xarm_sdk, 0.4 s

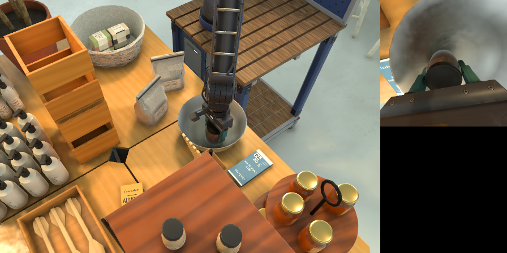R 529 372 809, 0 0 -100, 0 -100 0, 69. Camera 973 830 1758, -33 -46 -82, -81 59 0
arm.set_servo_cartesian([529.0, 372.1, 809.3, 180.0, -0.2, -0.1])
arm.set_gripper_position(537)

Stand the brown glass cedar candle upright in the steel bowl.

arm.set_servo_cartesian([528.6, 372.1, 799.8, 179.9, -0.1, -0.1])
arm.set_gripper_position(761)
